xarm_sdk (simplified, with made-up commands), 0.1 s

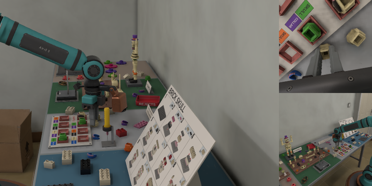R 518 71 23, -1 0 -100, 42 91 0, 16. Base. Camera 590 -1406 641, 7 94 -32, 100 -7 0
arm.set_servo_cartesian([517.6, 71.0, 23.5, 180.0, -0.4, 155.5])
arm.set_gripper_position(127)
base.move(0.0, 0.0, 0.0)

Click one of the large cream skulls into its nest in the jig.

arm.set_servo_cartesian([517.4, 70.9, 28.9, 179.9, -0.3, 155.5])
arm.set_gripper_position(3)
base.move(-0.1, -0.2, 0.0)
